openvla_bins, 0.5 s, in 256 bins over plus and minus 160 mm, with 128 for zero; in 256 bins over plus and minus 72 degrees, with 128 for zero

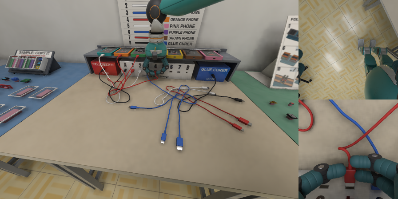R 31 -124 495, 2 73 68, -100 -2 6, 7, tips 0 -12 129, 12 10 129, -12 15 131. L -401 -83 -270, 0 78 63, 70 -45 56, 126, tips 0 75 145, 12 -74 147, -12 -74 147. Base. Head -46 39. Camera 255, 0 -78 -63

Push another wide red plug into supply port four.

129 125 133 128 128 128 1 128 128 128 128 128 128 128 128 128 128 128 128 128 128 128 255 128 128 128 128 128 128 128 128 128 128 128 128 128 128
